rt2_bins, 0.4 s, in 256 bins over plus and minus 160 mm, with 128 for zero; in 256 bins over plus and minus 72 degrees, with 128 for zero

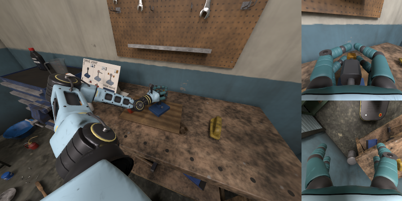R 298 -368 317, 0 0 -100, 0 100 0, 112, tips 19 -66 131, 19 66 131, -19 66 131, -19 -66 131. L 525 446 165, 100 6 3, 6 -100 1, 3, tips 19 12 129, 19 -7 127, -19 -18 131, -19 18 130. Base. Head 51 38. Camera 106 68 515, 49 61 -62, 78 -63 0

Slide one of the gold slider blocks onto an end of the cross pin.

0 128 128 128 128 128 128 0 128 128 128 128 128 128 128 128 128 128 128 128 120 128 128 128 128 128 249 128 128 128 128 128 128 128 128 128 128 128 128 128 128 128 128 128
